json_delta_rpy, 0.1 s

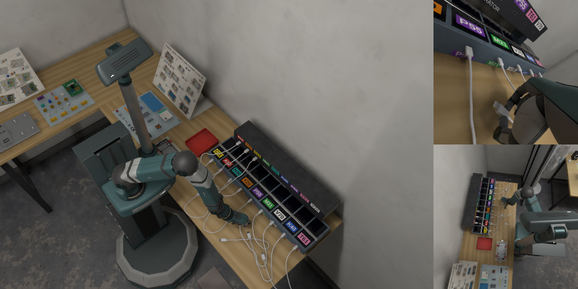R 444 337 12, 3 -1 -100, 75 67 2, 5, tips 18 33 106, 18 60 108, 6 45 66. Base. Camera 931 -149 1703, -46 34 -82, 64 77 -3

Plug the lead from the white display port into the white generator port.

{"arm": {"position": {"x": -1.2, "y": -1.7, "z": -2.4}, "rotation": {"roll": 2.3, "pitch": 2.2, "yaw": -4.6}, "grip": 0.03}}
